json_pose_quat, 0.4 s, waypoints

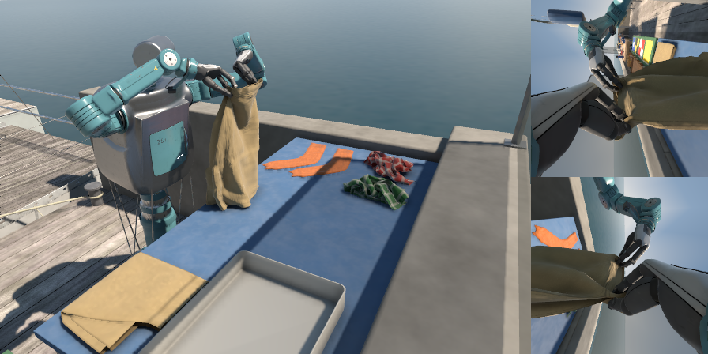R 525 -49 436, 72 21 -66, -3 96 27, 1, tips 16 36 125, 21 52 126, 3 52 126. L 523 90 437, 72 -20 -66, 2 96 -27, 0, tips 15 -34 125, 21 -48 125, 4 -48 126. Base. Camera 1259 -1056 752, -46 76 -46, 86 51 -3
{"right": {"position": [0.525, -0.049, 0.436], "rotation": [0.390, 0.037, 0.911, 0.131], "gripper": 0.001, "thumb": [0.016, 0.036, 0.125], "index": [0.021, 0.052, 0.126], "middle": [0.003, 0.052, 0.126]}, "left": {"position": [0.523, 0.090, 0.437], "rotation": [0.391, -0.042, 0.911, -0.129], "gripper": 0.000, "thumb": [0.015, -0.034, 0.125], "index": [0.021, -0.048, 0.125], "middle": [0.004, -0.048, 0.126]}, "base": [0.000, 0.000, 0.000]}

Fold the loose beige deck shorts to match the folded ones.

{"right": {"position": [0.568, -0.049, 0.395], "rotation": [0.369, 0.040, 0.919, 0.130], "gripper": 0.000, "thumb": [0.020, 0.075, 0.105], "index": [0.018, 0.025, 0.112], "middle": [0.005, 0.038, 0.118]}, "left": {"position": [0.567, 0.091, 0.394], "rotation": [0.369, -0.045, 0.919, -0.128], "thumb": [0.020, -0.073, 0.105], "index": [0.018, -0.024, 0.112], "middle": [0.005, -0.034, 0.118]}}
